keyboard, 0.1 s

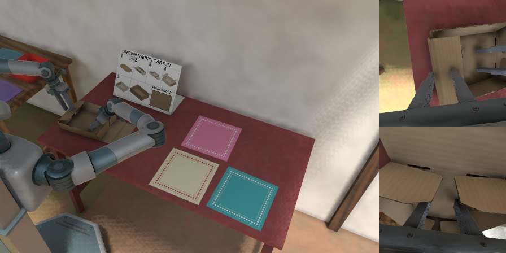R -522 1339 1363, -61 76 23, -35 0 -94, 56. L -668 1275 1419, 25 96 -9, 90 -27 -34, 42. Base. Camera 2158, 1 70 71, 100 -2 0

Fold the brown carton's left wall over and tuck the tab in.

L> f4 x4
